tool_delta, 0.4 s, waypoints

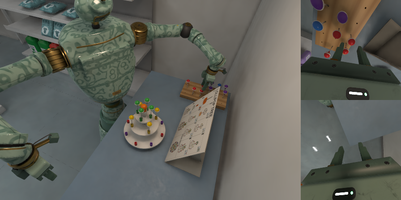R -348 588 191, 1 100 1, 86 -1 -51, 45. L 362 758 806, -14 99 1, -15 -2 -99, 41. Base. Camera 892, 1 74 67, 100 -1 0

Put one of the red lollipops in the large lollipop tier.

L504503541500500500500 B500500500
